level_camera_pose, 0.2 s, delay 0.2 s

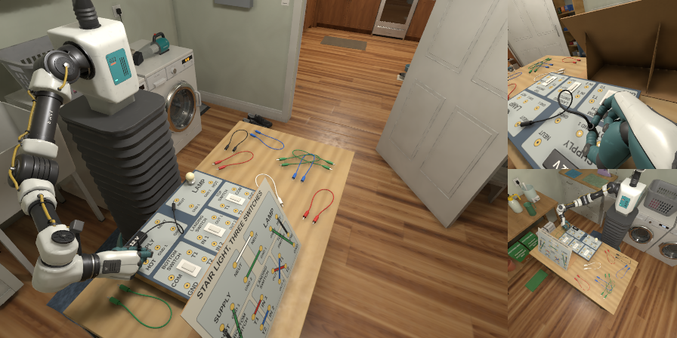R -308 731 443, 12 68 72, 99 0 -17, 2, tips 17 34 106, 18 58 108, 7 45 63, -10 43 55, -22 42 50. Base. Camera 830, 2 67 74, 100 -3 0
R423683361512568572599500483002t500500500i500500500m500500500r500500500l500500500 B500500500

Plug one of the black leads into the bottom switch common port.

R423683361512568572599500483000t501508496i501493496l501500500
